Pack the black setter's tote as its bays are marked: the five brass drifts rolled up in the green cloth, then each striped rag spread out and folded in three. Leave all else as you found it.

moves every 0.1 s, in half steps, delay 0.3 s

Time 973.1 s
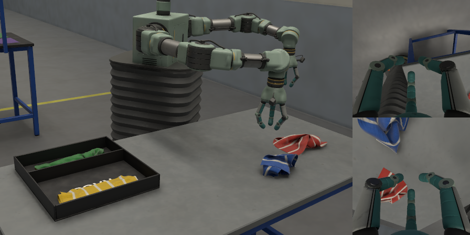C520 R591638607500600500430499571038t500473646i524513647m477513647e520574599 L642636755503600500581497441035t500526647i522487647m478487647e594569808

R470510418500488500500 L433498397499514502500
R470512425500488500500 L428498391500516500500
R469514430500488500500 L424498389500516500500
R468514432500488500500 L424496389500516500500
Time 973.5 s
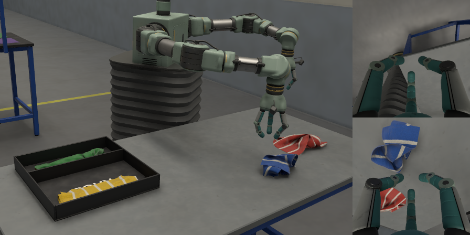C520 R586639589500600500425500567037t500473646i523513647m477513647e516574596 L636636743500600500577500436035t500526647i522487647m478487647e596568801

R468514436500488500500 L428496394500514500500
R470514443499490497500 L435496403500512500500
R476512453499492497500 L445498419500510500500
R481508466500494500500 L458498439500508500500
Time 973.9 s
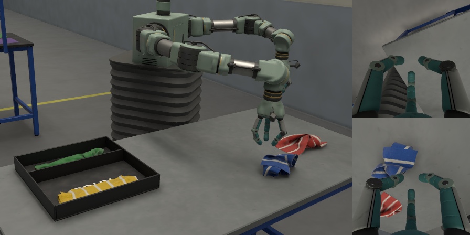C520 R582641578499600500421499561037t500474646i523513647m477513647e513575595 L624636726500600500571500429035t500526647i522487647m478487647e598569791

R488504478500496500500 L473498461
hold
hold
R496500495
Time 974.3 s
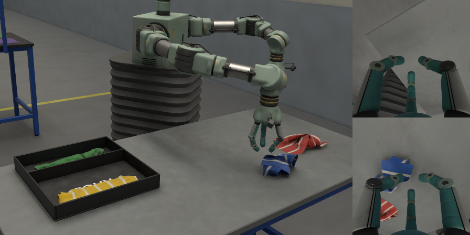C520 R578643570500600500418500557037t500474646i523513647m477513647e512576594 L615636713500600500566500425035t500526647i522487647m478487647e599569780

hold
hold
hold
B499500501
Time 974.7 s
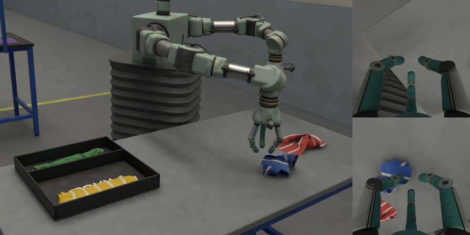C520 R577643569500600500418500557037t500474646i523513647m477513647e512576594 L614636711500600500565500424035t500526647i522487647m478487647e599569778

B493504501
B486510500
B483512499
B488509500
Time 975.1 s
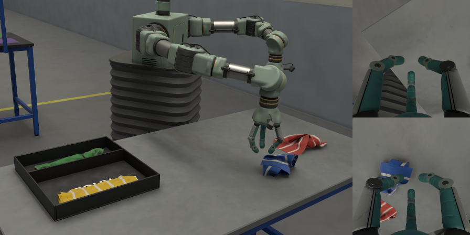C520 R577644569500600500418500557037t500474646i523513647m477513647e512576594 L614636711500600500566500425035t500526647i522487647m478487647e598569779

hold
hold
hold
hold
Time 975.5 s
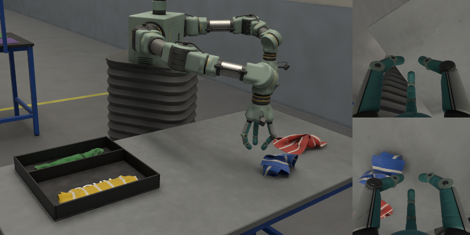C520 R572642575501600499418501557037t500474646i523513647m477513647e507576600 L608635718501600499566499425035t500526647i522487647m478487647e594569785

hold
hold
hold
hold
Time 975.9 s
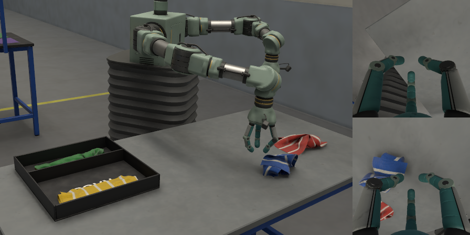C520 R574645573499600501418499557037t500474646i523513647m477513647e508576600 L611637715500600501566501424035t500526647i522487647m478487647e594569784

hold
hold
hold
hold
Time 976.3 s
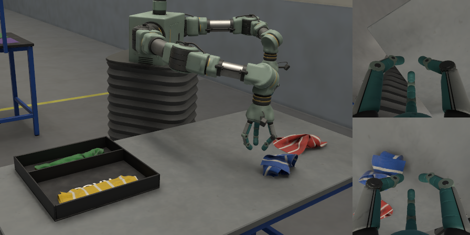C520 R573644574500600500418500557037t500474646i523513647m477513647e507576600 L610636716500600500566500425035t500526647i522487647m478487647e594569784

hold
R499496502
R504500498498500499500i499499499m501499499
R512506493497498498500i500499500m501500500
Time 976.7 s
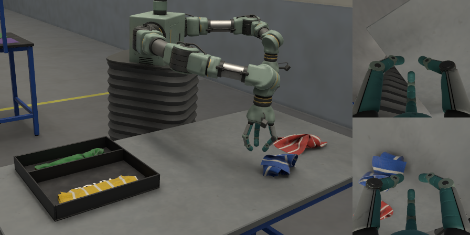C520 R573644574500600500418500557037t500474646i523513647m477513647e507576600 L610636716500600500566500424035t500526647i522487647m478487647e594569784

R518510488t500499500
R524516482496496495500t500503500i496498499m505498499
R524522478494496494500t500501500i499500500m501499500
R523530479494496494500t500503500i496498499m504497499
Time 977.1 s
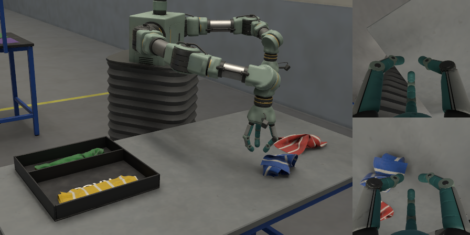C520 R575645572501600499417501556036t500474646i523513646m477513647e509577601 L610636716500600500566500425035t500526647i522487647m478487647e594569784

R517538485t500499501i501501501m498501501
R510544492497498498500
R504548498t500499500
R500544500
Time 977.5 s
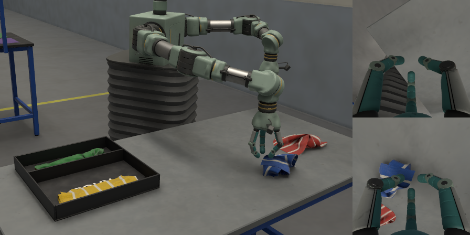C520 R579650568504600497416505554031t500476646i520511646m480511646e515581605 L610636716500600500566500424035t500526647i522487647m478487647e594569784

R499538502
R498528503
R498518503
R497508505
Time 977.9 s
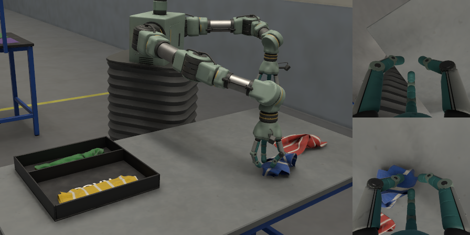C520 R580657567504600496416505554034t500475646i521513647m478513647e518584607 L610636716500600500566500424035t500526647i522487647m478487647e594569784

hold
hold
hold
hold
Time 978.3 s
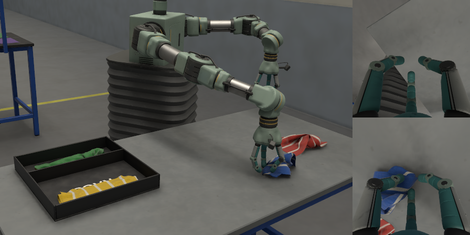C520 R580661567504600496416505554034t500475646i521513647m478513647e520587609 L610636716500600500566500424035t500526647i522487647m478487647e594569784

Rt500499501
hold
R496498507
R496500507
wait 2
R497498505
Rt500506500i495497500m505497500
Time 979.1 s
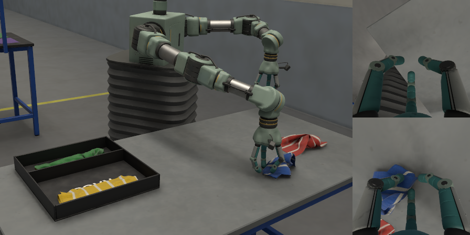C520 R580661567504600496416505554035t500474647i521513647m478513647e521588609 L610636716500600500566500424035t500526647i522487647m478487647e594569784

R494500506
Rt500506500m505497500
R494500506t500507499i495497499m506497499
Rt500507499i495497499m506497499
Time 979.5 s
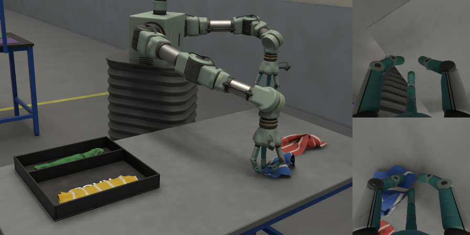C520 R581661567504600496416505554033t500475647i521512647m479512647e521588609 L610636716500600500566500424035t500526647i522487647m478487647e594569784

R497500505t500506500i495497500m505497500
R496500507t500505500m505497500
Rt500506500i496497500m505496500
Rt500507499i495497499m506495498
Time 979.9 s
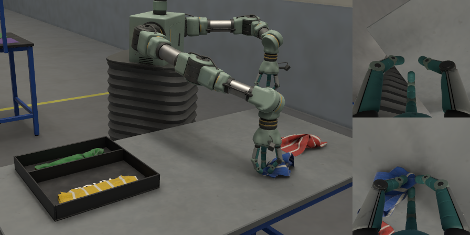C520 R580662567504600496416505554019t500483647i515509646m485509647e521588609 L610636716500600500566500424035t500526647i522487647m478487647e594569784

R496500507t500502499i494496499m507495498
Ri494496499m504497498
Ri494496499
Rt500502499i497499499m504497498
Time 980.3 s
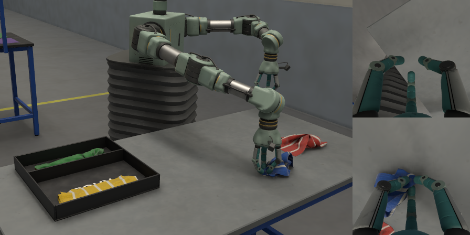C520 R581662567504600496416506554012t500488648i512507648m486509649e521588610 L610636716500600500566500425035t500526647i522487647m478487647e594569784

Rt500512494i486493491m516490491
R496502507t500521488i476487481m526484481
Rt500527483i470483473m532480472
R494500506i472483475m530481474
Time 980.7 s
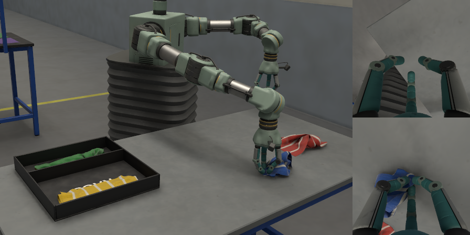C520 R581662567504600496416506554010t500486647i509505648m488508648e522589610 L610636716500600500566500424035t500526647i522487647m478487647e594569784

Rt500525484
hold
R495502508
Rt500524485
R495500508
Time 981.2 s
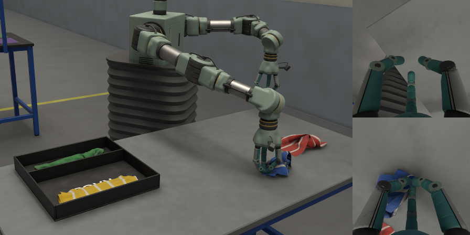C520 R581662566504600496416506554004t500489646i506505646m491507647e522589610 L610636716500600500566500424035t500526647i522487647m478487647e594569784

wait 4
R493502507
hold
hold
R496500507
hold
hold
